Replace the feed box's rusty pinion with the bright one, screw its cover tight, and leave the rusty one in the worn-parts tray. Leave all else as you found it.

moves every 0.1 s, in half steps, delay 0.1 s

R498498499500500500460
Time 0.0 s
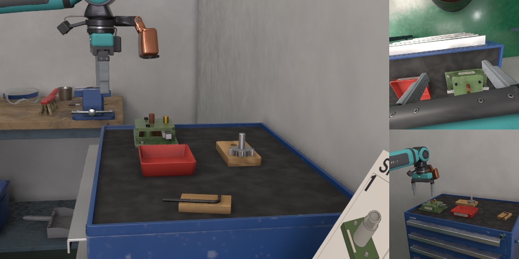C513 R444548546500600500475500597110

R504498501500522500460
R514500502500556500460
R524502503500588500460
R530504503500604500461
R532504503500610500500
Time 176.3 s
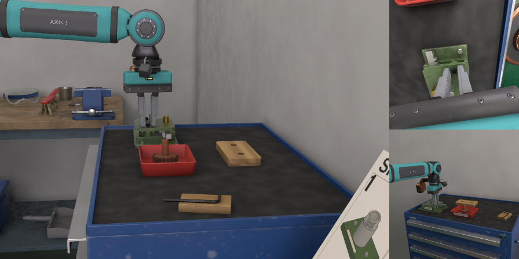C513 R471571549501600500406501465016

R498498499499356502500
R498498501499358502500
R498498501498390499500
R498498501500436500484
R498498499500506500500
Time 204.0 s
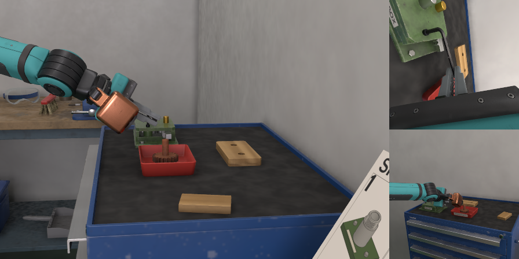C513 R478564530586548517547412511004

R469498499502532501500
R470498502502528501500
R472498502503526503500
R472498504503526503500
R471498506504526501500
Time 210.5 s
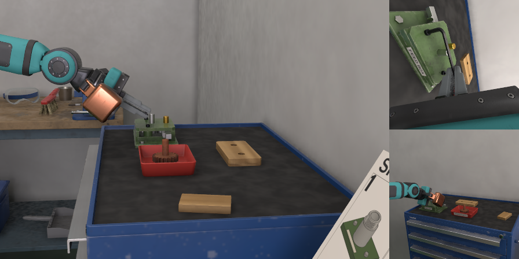C513 R471564550587550504550413504004

R472498502502532501500
R470498504500536500500
R467498505502540501500
R467498507502542501500
R466500509502542501500
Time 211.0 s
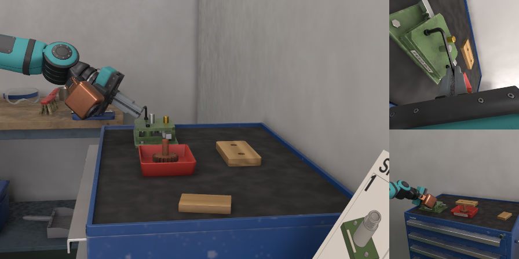C513 R466563550585549481549413491004

R470498510502538501500
R479498508
R488498507502512501500
hold
hold
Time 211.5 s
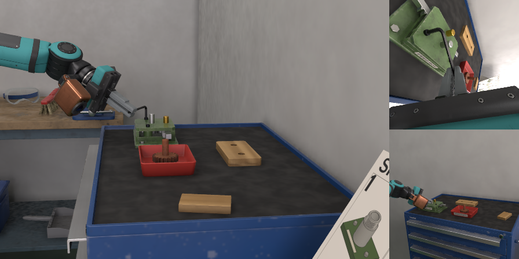C513 R462563551579549464546413481004

hold
R501498502502492501500
R506498500502482501500
R511498499502474501500
R513498498501474498500
R511498499501482498500
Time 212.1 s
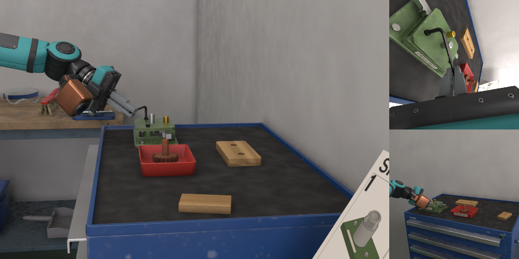C513 R463563551581550470547413484004

hold
R501494502500496500500
R499488502
R499482502
R499476502502496501500
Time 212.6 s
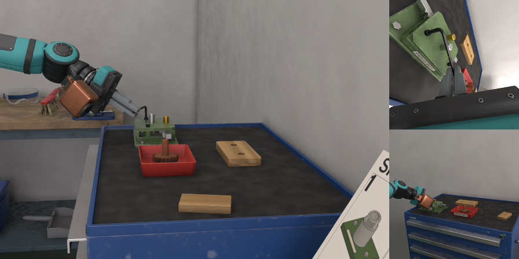C513 R465563550584549476548413489004

R507472506502484501500
R515466506502468501500
R521468508500460500500
R523474509501458498500
R523482509501462498500
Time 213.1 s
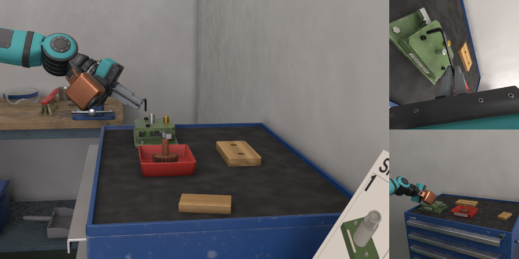C513 R467558552586550489550414495004

R523488509501464498500
R523488507500464500500
R523492509500462500500
R524494509500460500500
R524496509501460498500
